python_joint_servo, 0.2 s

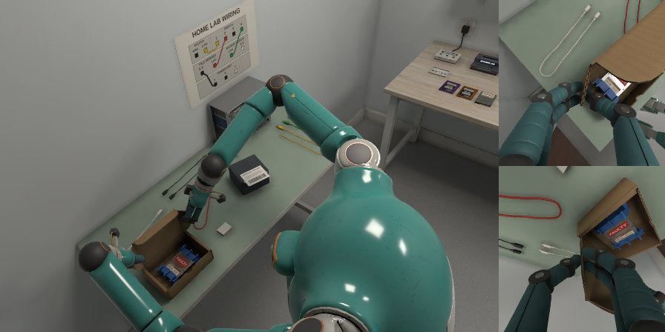R joints 103 64 -99 113 68 -47 -31, 531 -136 136, 45 21 -87, -40 92 2, 0, tips 0 -7 145, 12 8 146, -12 9 147. L joints 67 17 -9 67 49 -97 52, 616 63 138, 16 -45 -88, -92 -38 4, 0, tips 0 9 145, 12 -6 146, -12 -8 147. Torso joints 473. Base. Camera 12 481 1077, 30 -65 -70, -94 -32 -9
right.servo_j([1.795, 1.119, -1.731, 1.968, 1.187, -0.821, -0.538])
right.gripper.move(0.000)
right.move_thumb(0.000, -0.007, 0.145)
right.move_index(0.012, 0.008, 0.146)
right.move_middle(-0.012, 0.009, 0.147)
left.servo_j([1.176, 0.298, -0.157, 1.164, 0.852, -1.702, 0.914])
left.gripper.move(0.000)
left.move_thumb(0.000, 0.009, 0.145)
left.move_index(0.012, -0.006, 0.146)
left.move_middle(-0.012, -0.008, 0.147)
torso.move(0.473)
base.move(0.000, 0.000, 0.000)

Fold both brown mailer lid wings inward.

right.servo_j([1.755, 1.100, -1.684, 2.001, 1.084, -0.873, -0.240])
right.move_thumb(0.000, 0.003, 0.140)
right.move_index(0.012, 0.003, 0.144)
right.move_middle(-0.012, -0.001, 0.143)
left.servo_j([1.126, 0.270, -0.121, 1.253, 0.812, -1.707, 1.129])
left.move_thumb(0.000, -0.001, 0.141)
left.move_index(0.012, 0.001, 0.143)
left.move_middle(-0.012, 0.002, 0.143)
